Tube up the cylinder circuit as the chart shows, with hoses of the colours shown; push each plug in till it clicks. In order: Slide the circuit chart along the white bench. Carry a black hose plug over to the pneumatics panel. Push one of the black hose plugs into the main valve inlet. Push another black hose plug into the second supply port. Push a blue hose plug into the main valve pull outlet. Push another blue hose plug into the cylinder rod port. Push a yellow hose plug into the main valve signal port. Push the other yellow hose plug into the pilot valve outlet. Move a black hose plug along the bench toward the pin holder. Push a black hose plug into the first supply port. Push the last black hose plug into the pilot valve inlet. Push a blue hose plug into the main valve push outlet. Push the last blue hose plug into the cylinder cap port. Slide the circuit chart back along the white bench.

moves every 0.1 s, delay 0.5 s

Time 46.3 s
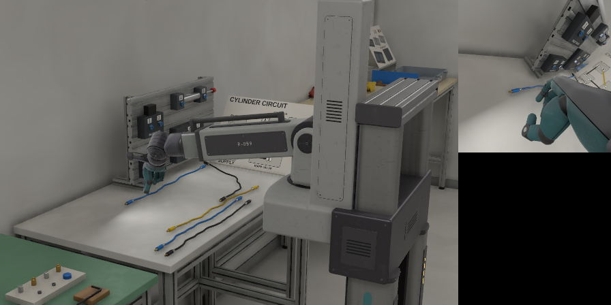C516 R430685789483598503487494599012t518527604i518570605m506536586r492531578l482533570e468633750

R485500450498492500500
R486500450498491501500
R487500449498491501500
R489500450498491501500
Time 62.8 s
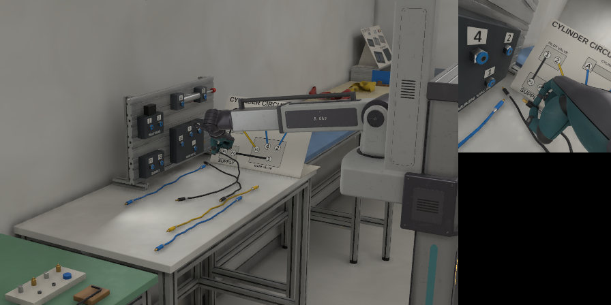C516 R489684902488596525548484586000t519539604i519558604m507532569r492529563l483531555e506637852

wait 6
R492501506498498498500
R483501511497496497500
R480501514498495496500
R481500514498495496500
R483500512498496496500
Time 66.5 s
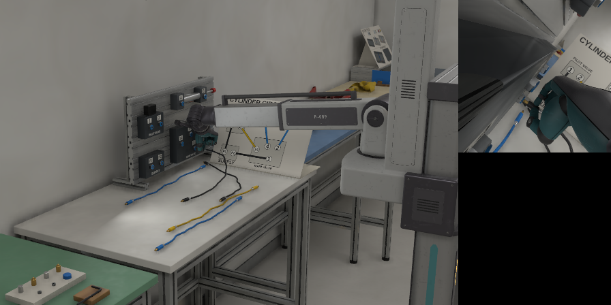C516 R474684912495598518536485592000t518539604i519558603m507532570r492529564l483531556e491636863

hold
hold
hold
R500501501
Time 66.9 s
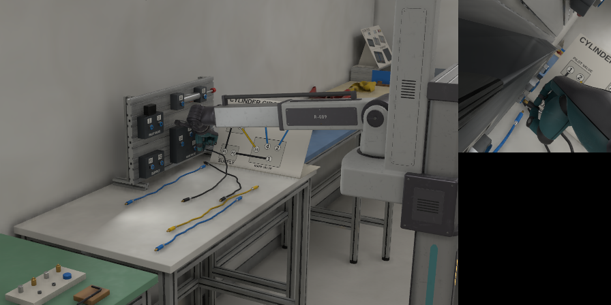C516 R474684912495598518536485592000t518539604i519558603m507532570r492529564l483531556e491636863

R501501500
R502500499t504521481i504484490r500500499
R503500498t503517485i502488494m500500499r500500498l501500500
Rt502513489i501493497l501500499
R501500500t502512489i501494497l501500500
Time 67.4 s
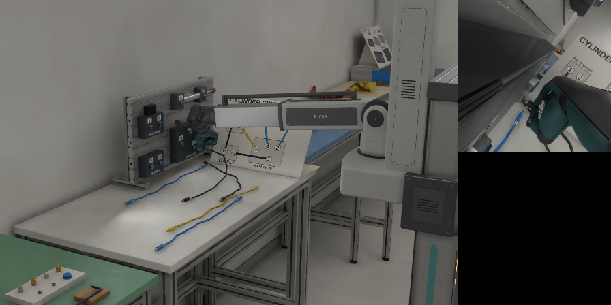C516 R474684912495598518536485592000t518539604i519558603m507532570r492529564l483531556e491636863

Rr500500499
Rm500500501
hold
hold
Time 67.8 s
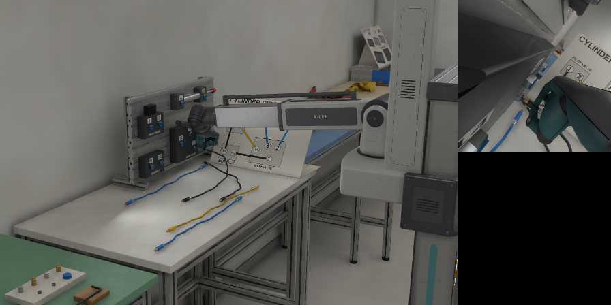C516 R475684911495598518536485592000t519539604i520558603m507532569r492529563l483531556e492636863

hold
hold
hold
R499498499
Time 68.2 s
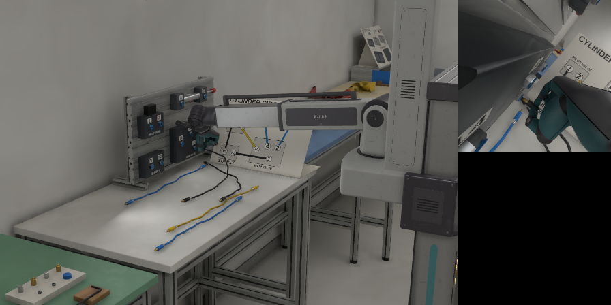C516 R475684911495598518536485592000t520539604i519558603m507532569r492529563l483531555e492636863

R497497497
R497498498
R498499501
R499500502
R499500502
R498500501
R498500501
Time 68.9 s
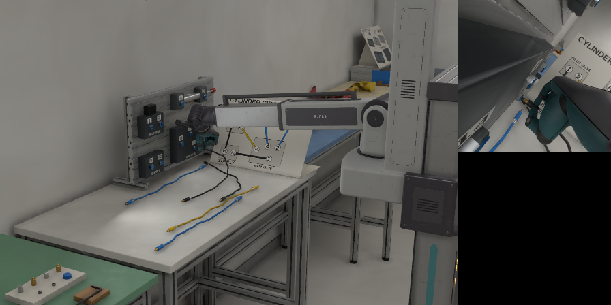C516 R475683910495598518536485592000t520539604i519558603m507532570r492529563l483531555e492635862

R499500502
R499500502
hold
R499500501t501515488i501491496l501500502
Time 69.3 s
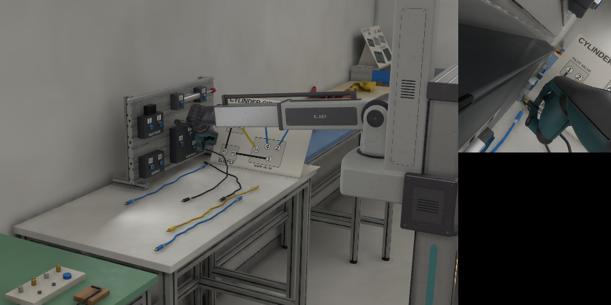C516 R474683911495598518536485592000t520539604i519558603m507532570r492529563l483531555e491635862

Rt501517487i502489495
Rt502519485i503487493
Rt502517486i502488494m500500499l501500500
Rt501513489i501492496l500500499
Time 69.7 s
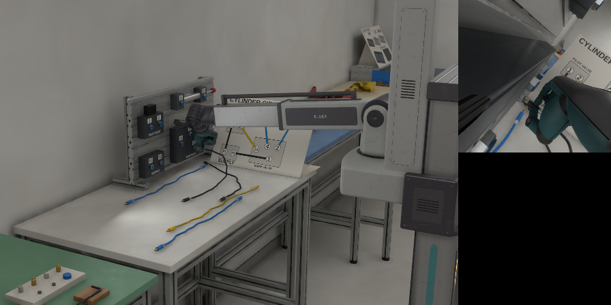C516 R473683911495598518536485592000t519539603i519558603m507532570r492529563l483531555e490635863

Rt502515487i502490495l501500500
Rt502517486i501487493
Rt501514489i501492496l501500501
Ri500490495
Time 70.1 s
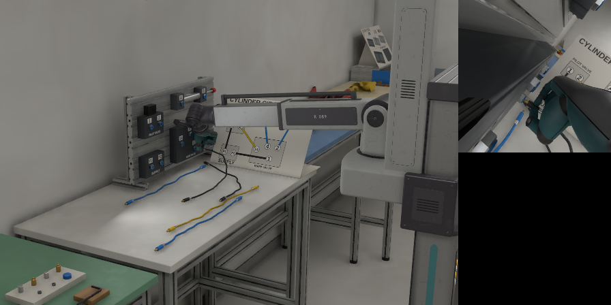C516 R473683911495598518536485592000t519539604i519558603m507532570r492529563l483531556e490635863

Ri501492496
Rt501512490i501493497m500500501
R499501501502500503500
R499502501503500506500
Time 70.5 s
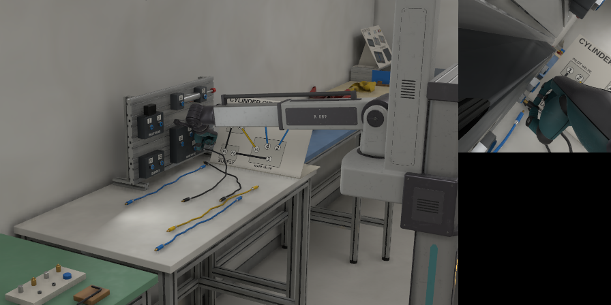C516 R474683911495598518536485592000t519539604i521558604m507532569r492529563l483531555e490635863

R499503501503500507500t502515488i502491495
R499503501503500507500t502517487i502489494m500501500
R498502501503500505500t502515488i502491495
R497501502502500503500t502516487i502489494
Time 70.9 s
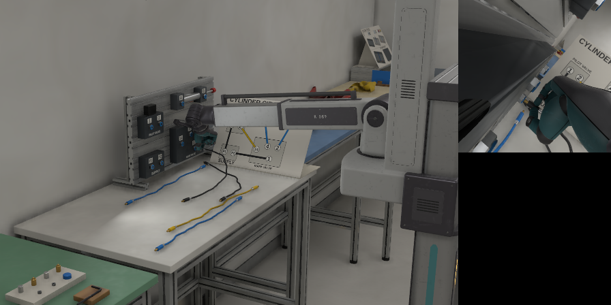C516 R473683911495598518536485592000t519539604i519558603m507532569r492529563l483531556e490635863

R496500502t503518484i503487492
R496500502t503520483i503485491
Rt504522481i504483489
Rt504523479i504483488
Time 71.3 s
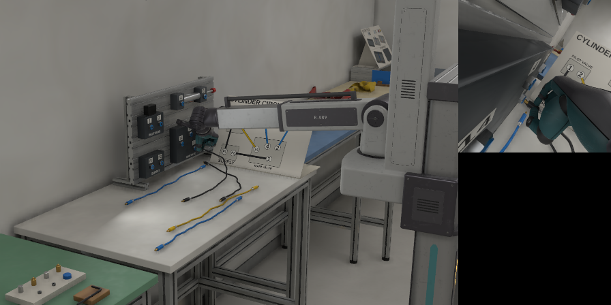C516 R473684911486596522538484591000t519539604i519558603m507532570r492529563l483531556e494637861

hold
hold
hold
hold
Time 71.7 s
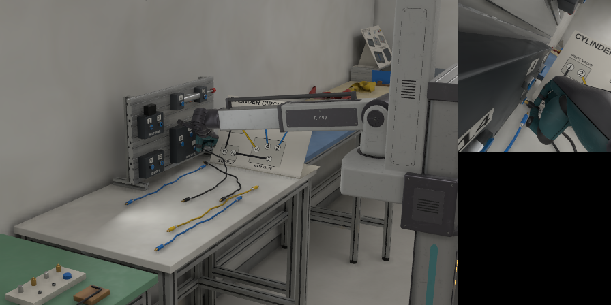C516 R472684912483595524538484591000t518539604i519558603m507533570r492529563l483531556e494638860

hold
R497500502t504523478i504482487
R496499503
R495499503
R494500503
R494500504
R493500504
R492500504
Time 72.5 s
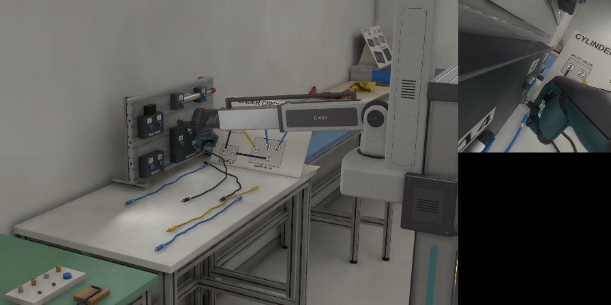C516 R472684912483595524538484591000t518539604i519558603m507533570r492529563l483531556e494638860

Rt504522482i505481484
R493500504
hold
hold
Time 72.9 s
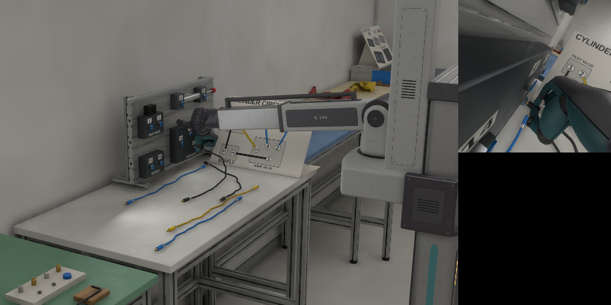C516 R472684912483596524538484591000t518539604i519558603m507533570r492529563l483531556e494638861

hold
hold
hold
hold
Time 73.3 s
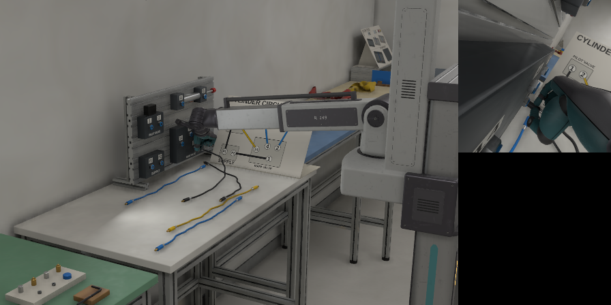C516 R471684913483595524539484591000t517539604i519558603m507533570r492529563l483531556e493638861

R499500501
R501501500
R502501500
R502500499t502519485i504484488
R502500500t501515489i503488492m500500499
Rt501516488i503486491
Rt501519485i503485489
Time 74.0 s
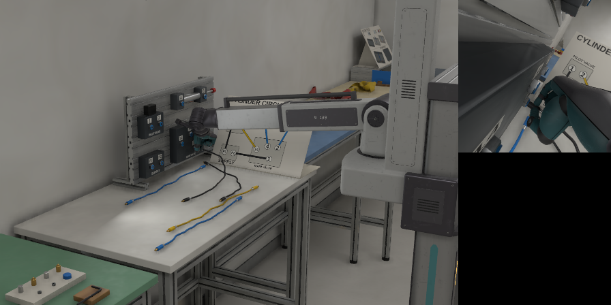C516 R471684913483595524538484591000t518539604i519558603m507533570r492529563l483531556e493638861

Rt502521483i504483487
Rt502523481i504481485
Ri504481485m500500501
hold
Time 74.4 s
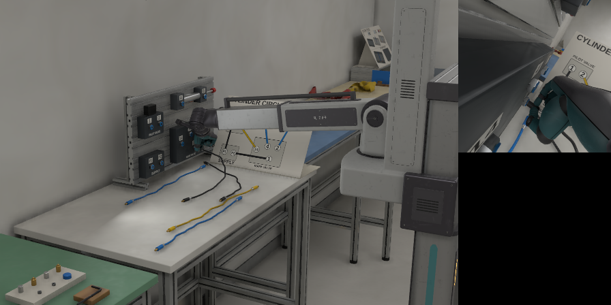C516 R471684912483596524538484591000t519539604i519557603m507533570r492529563l483531556e493638861

hold
Rt501513491i502490493m500500499l500500501
Rt501500500i501500500m500500499r500500499l499500500
Rt500499500i500501500r501500500l501500500
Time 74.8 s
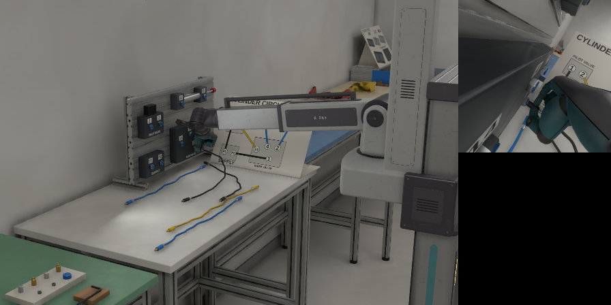C516 R471684912483596524538484591000t519539604i519557603m507532570r492529563l483531556e493638861

R501500500r500500501l501500500
Rt499499499i499501500r499500500l501500500
Rt499499500i499501500r499500500
Rt499494500i499505501m500500501l500500501
Rt498490500i499510502m500499506r500501506l500500505
Rt499489501i498511502m500502511l500501510
Rt499494501i499505501m500502509r499502511l500500507
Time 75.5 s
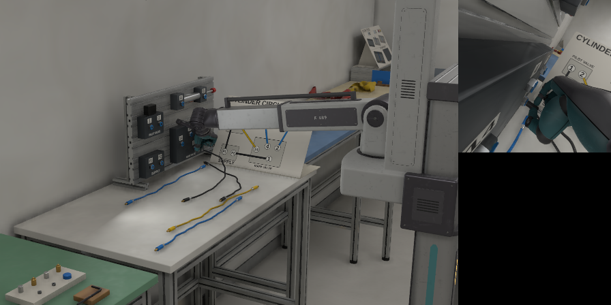C516 R471684912483596524538484591000t519538605i519559603m507532569r493528563l483531556e494637861

Rt500498500m499503509l500501509
Rm499503508r499502506
Rr500501503l500501506
Rm500501503r500501502l500501502
Rm500501502r500500501l500501502
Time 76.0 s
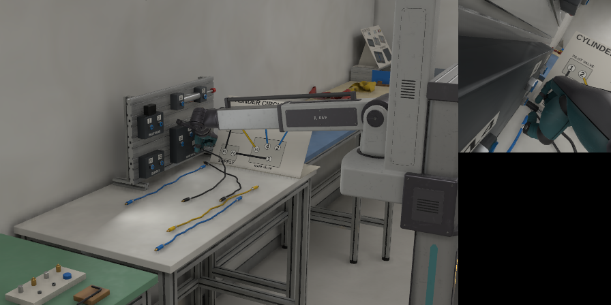C516 R472684912483596524538484591006t518529604i518568605m507532575r492529568l483531560e494638861

Rl500501502
hold
R502493497
R506482491500499500500
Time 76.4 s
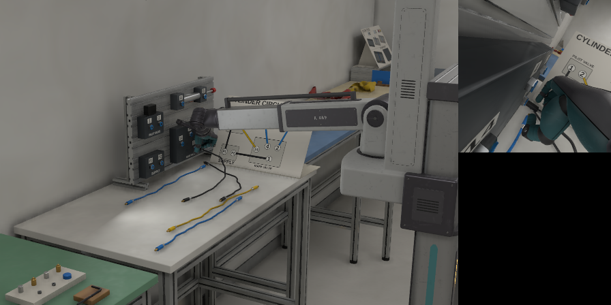C516 R472684912483596524538484591011t518526604i517569605m506536586r491531577l482532569e494638861

R507477481500495500500
R505482469499490500500
R502491460498486501500
R500499456498483501500
R499506456498482501500
R498510457497482501500
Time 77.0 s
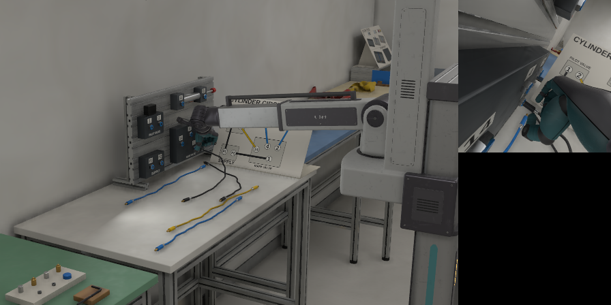C516 R473680910483595524538484591011t518526604i517569605m506536587r491531579l482532570e495634859

R497512458497482500500
R497513457497482500500
R498513457497481500500
R497513457497481500500
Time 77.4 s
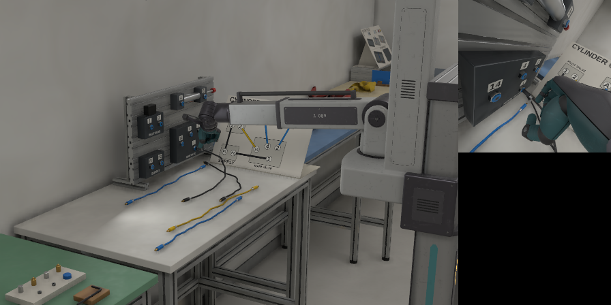C516 R474675894478596519519486597011t518527604i517569605m506536587r491531579l482532570e505629845

R497512457497482500500
R497511457497482500500
R497510457497482500500
R497509457497482499500
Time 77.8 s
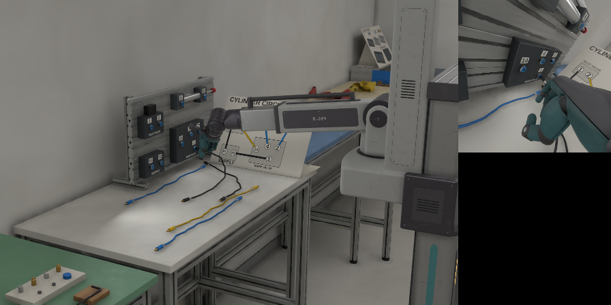C516 R473680874474596509492489599011t518527604i517569605m506536587r491531579l482532570e514632832

R497509459497483499500
R497508460497483499500
R498508464497485499500
R497509468497486499500
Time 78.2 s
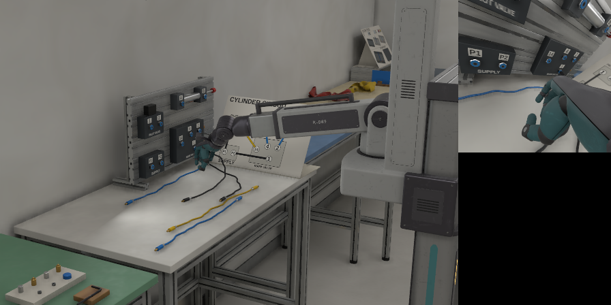C516 R472685854473596498465492593011t518527604i517569605m506536587r491531579l482532570e521635822

R497510472497488499500
R498510476498490499500
R498510480499491500500
R498509484498492500500
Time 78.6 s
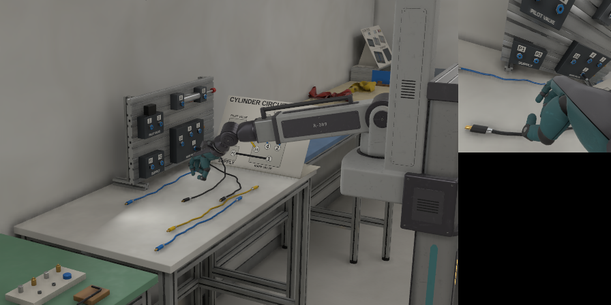C516 R471689835476596488442495581011t518527604i517569605m506536587r491531579l482532570e525637813

R499506489498495499500
R500503496
hold
hold
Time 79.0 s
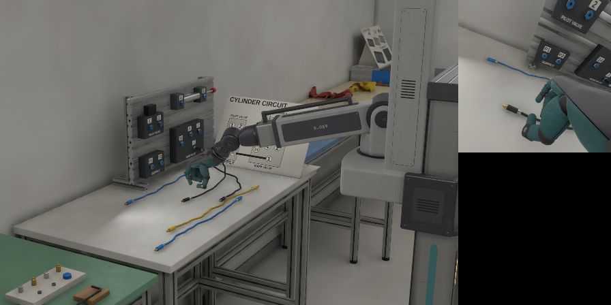C516 R470693821480596482428498569011t518527604i517569605m506536587r491531579l482532570e526640808

hold
hold
hold
hold
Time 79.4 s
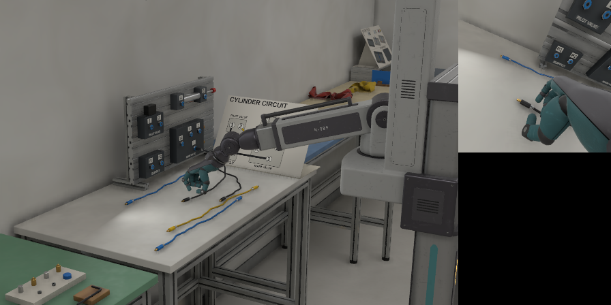C516 R470696816482596479423500563011t518527604i517569605m506536587r491531579l482532570e525642806

hold
R491507501
R484513501
R485515501500501501500
R490514501
R495513501
R498511501
R500506501
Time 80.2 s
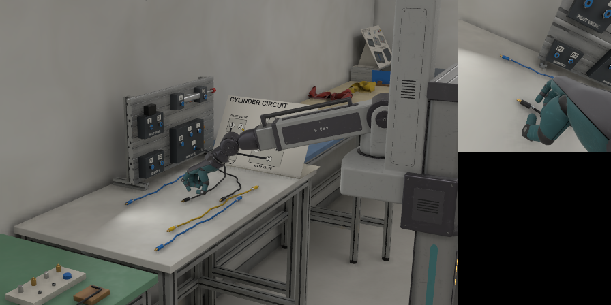C516 R468697816482596479423500563011t518527604i517569605m506536587r491531579l482532570e524643806

Ri500500501
Rt499502500i500498500m500500499r500500499
Rt500505499i501495499m500499496r500499496l501499497
Rt500509498i501492497m500498496l501499496
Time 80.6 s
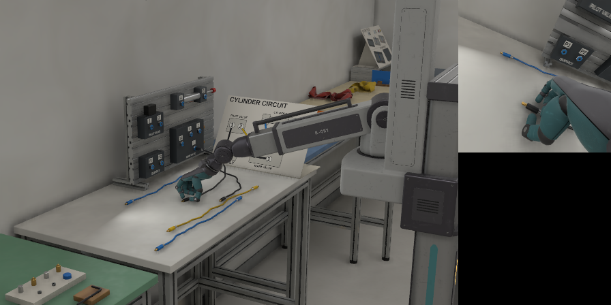C516 R463703816482596479423499564011t518527604i517569605m506536587r491531579l482532570e519649806

Rt501513496i502488495m500498496r500499496l502499496
Rt501512497i502489496m500498496r500499496l502499496
R499502501t500510497i501492497m500498496r500499496l501500496
Rt500510497i501493498m500499496r500499496l501499496
Rt500511496i501492497m500499496r500499496l501499496
